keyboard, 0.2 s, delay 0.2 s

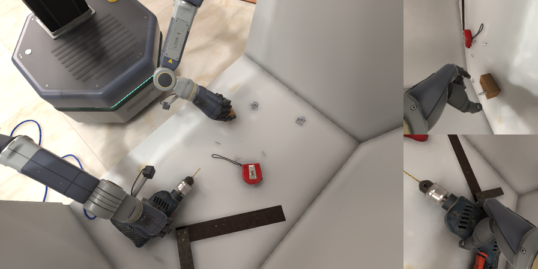R -154 700 -8, -14 98 15, 75 21 -63, 82, tips 15 -2 124, 21 95 125, 4 95 126, -13 95 122, -28 95 107. L 73 659 337, 71 59 38, -47 0 88, 50, tips 15 -3 125, 15 -93 126, 7 -43 74, -10 -40 65, -21 -39 59. Camera 828, -2 94 33, 100 2 0

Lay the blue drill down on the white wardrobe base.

R> z10 thumb 0 -4 0 index 0 4 0 middle 0 1 0 ring 0 2 0 little 0 4 -2 L> f15 x1 thumb 0 1 0 ring 0 -1 0
